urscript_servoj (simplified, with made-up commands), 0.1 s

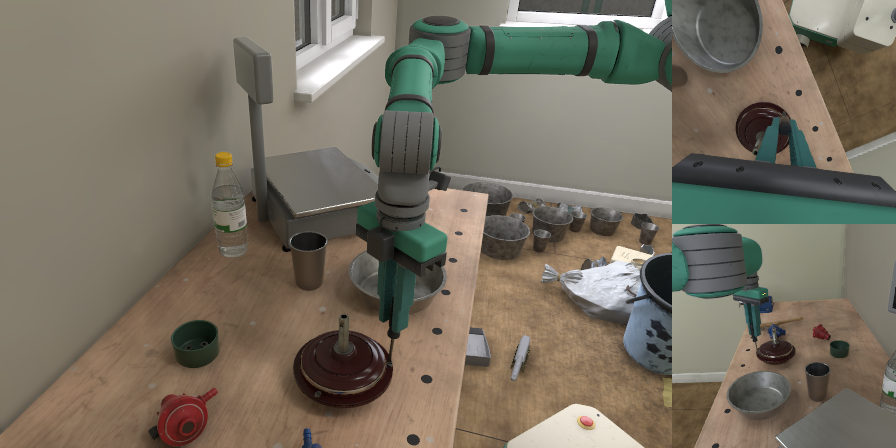R joints -51 90 -95 90 -90 85 -136, 25 634 131, 0 0 -100, -99 -13 0, 17. Camera -455 1011 637, 75 -43 -50, -50 -87 1
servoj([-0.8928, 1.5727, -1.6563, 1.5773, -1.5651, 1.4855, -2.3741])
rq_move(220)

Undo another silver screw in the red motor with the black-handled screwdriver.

servoj([-0.8942, 1.5769, -1.6590, 1.5807, -1.5627, 1.4813, -1.9066])
rq_move(239)
